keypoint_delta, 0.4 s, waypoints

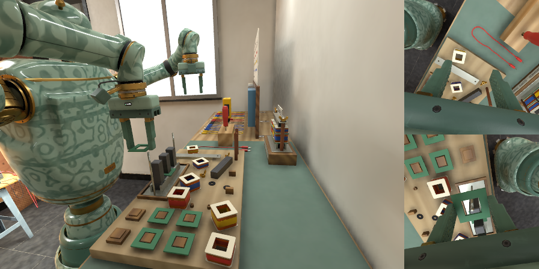R -166 156 464, 0 100 0, -97 0 22, 49. L -44 63 887, 1 100 0, 99 -1 15, 60. Base. Camera 348, -2 29 96, 100 7 0

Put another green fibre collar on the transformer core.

R516532552496500501504500499 L500501501501500499501500500 B500500500
